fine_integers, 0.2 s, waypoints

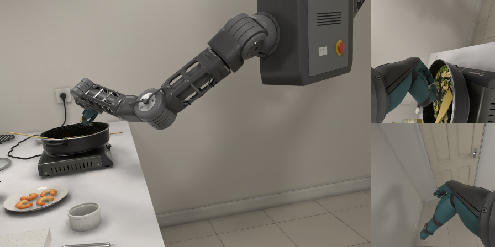R 357 -516 425, 56 -47 -68, -69 -72 -7, 96, tips 15 -12 123, 21 106 124, 4 106 125, -13 107 122. L 726 408 178, 56 15 -81, -46 87 -15, 0, tips 17 -34 106, 19 -55 108, 7 -43 70, -10 -41 61. Base. Camera -651 1116 490, 73 -65 -23, -68 -73 -9
35662,-51575,42469,24727,-10355,11086,9600,1493,-1204,12306,2112,10564,12424,394,10632,12533,-1255,10667,12163,72566,40784,17818,-6643,24292,-3,0,1742,-3437,10612,1863,-5492,10826,683,-4327,6995,-1001,-4089,6145,0,0,0

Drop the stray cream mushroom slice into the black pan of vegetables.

35658,-51582,42468,24739,-10354,11092,9600,1492,-1200,12307,2112,10562,12425,393,10631,12533,-1256,10666,12164,76418,37890,16465,-6521,23838,-6,0,1743,-3554,10511,1864,-5229,10693,672,-4317,7060,-1000,-4096,6205,4,-8,-3
